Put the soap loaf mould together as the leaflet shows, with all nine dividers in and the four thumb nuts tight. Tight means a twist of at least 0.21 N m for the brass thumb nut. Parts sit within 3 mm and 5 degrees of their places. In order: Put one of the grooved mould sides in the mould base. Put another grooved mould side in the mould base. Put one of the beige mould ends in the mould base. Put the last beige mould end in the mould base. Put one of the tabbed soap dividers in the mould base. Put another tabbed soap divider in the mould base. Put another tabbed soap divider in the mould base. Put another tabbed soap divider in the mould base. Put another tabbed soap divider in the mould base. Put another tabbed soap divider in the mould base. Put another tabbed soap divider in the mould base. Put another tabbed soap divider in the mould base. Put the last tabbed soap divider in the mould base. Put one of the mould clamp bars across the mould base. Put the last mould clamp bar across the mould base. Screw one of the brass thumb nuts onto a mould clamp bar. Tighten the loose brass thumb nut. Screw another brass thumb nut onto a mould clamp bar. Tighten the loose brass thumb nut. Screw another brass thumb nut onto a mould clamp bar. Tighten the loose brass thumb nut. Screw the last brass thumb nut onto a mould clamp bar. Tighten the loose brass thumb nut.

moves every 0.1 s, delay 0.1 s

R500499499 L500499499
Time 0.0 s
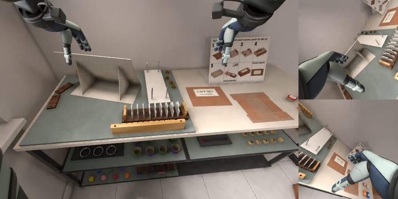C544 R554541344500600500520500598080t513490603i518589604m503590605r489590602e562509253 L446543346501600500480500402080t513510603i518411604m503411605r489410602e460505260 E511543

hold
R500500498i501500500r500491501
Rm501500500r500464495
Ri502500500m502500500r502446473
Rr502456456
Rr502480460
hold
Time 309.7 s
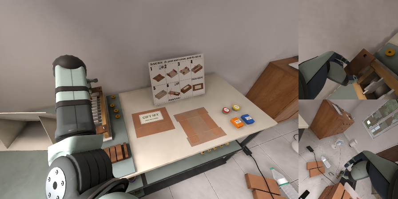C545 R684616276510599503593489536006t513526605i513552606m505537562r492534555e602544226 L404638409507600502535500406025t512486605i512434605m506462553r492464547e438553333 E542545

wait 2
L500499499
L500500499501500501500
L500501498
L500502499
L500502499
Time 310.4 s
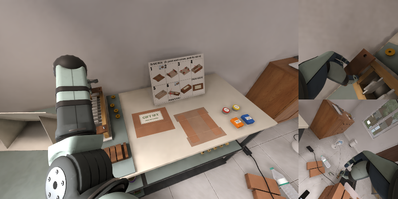C545 R684616276510599503593489536006t513526605i513552606m505537562r492534555e602544226 L404638410506600503535501406025t512486605i512434605m506462553r492464547e439553334 E542545

L500502498
L500502498t502489498i502510499
L500504498
L500504499
L500504499
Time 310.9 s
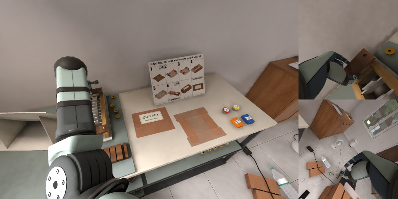C545 R684616276510599503593489536006t513526605i513552606m505537562r492534555e602544226 L404641410506600503535501406025t513486604i513434605m506462553r492464547e438555334 E542545

L500504499
L500505498
L501505498
L501505498
L500498498
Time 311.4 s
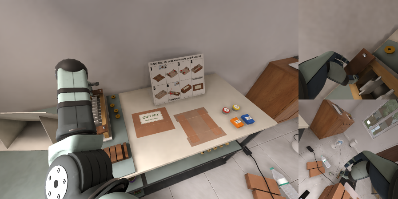C545 R684616276510599503593489536006t513526605i513552606m505537562r492534555e602544226 L404643410506600503535501406024t513485604i513434605m506462553r492464547e438557335 E542545

hold
hold
hold
hold
hold
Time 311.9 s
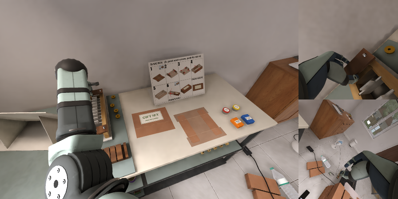C545 R684616276510599503593489536006t513526605i513552606m505537562r492534555e602544226 L404643410506600503535501406024t514485604i513434605m506462553r492464547e438556334 E542545

L501499499
L501500499
L500502499
L500503498
L500504498
L500505498500500500500
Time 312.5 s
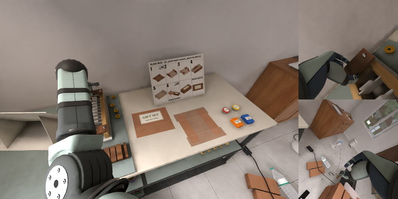C545 R684616276510599504593489535006t513526605i513552606m505537562r492534555e602544227 L403644410506600503535501406024t513485604i513434605m506462553r492464547e438557335 E542545

L500499499
hold
hold
hold
hold
hold
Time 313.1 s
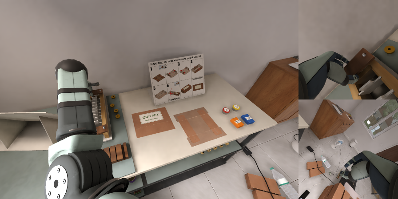C545 R684616276511599503593489536006t513526605i513552606m505537562r492534555e602544226 L404644410506600503535501406025t514485604i513434605m506462553r492464547e438557334 E542545

hold
L501500498
L501502498
L500503498
L500504498
L500505498500500501500
L500506498
